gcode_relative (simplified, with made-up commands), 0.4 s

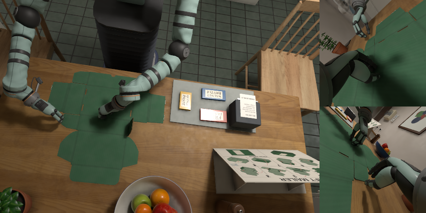R 607 -211 34, 17 30 -94, 46 82 34, 16, tips 12 25 105, 18 54 106, 3 53 105. L 555 -17 15, 1 -3 -100, -52 85 -3, 15, tips 12 -26 104, 18 -54 105, 3 -54 105. Base. Camera 849 133 977, -35 8 -93, -11 99 12

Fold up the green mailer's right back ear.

T1 G91 G1 X2.3 Y6.8 Z-17.9 A-0.1 B0.0 C0.4 S16.2
T2 G91 G1 X0.0 Y0.0 Z0.0 A0.0 B0.0 C0.0 S18.2
T2 M100 (thumb) 0.1 1.6 0.8
